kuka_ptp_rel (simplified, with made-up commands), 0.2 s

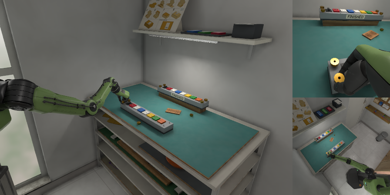R joints 46 33 57 -75 76, 655 -534 896, 39 10 -91, 8 -99 -8, 11, tips 15 28 125, 15 64 125, 6 45 63, -10 42 56. Torso joints 653. Base. Camera -637 -608 1483, 92 -7 -40, -7 -100 1

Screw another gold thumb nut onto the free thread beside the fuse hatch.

PTP_REL {A1 3.23, A2 -0.30, A3 -3.89, A4 -1.54, A5 -4.18}
GRIP(13.8)
SET_thumb({thumb_x -0.1, thumb_y -2.1, thumb_z 0.1})
SET_index({index_x 0.0, index_y 2.1, index_z 0.0})
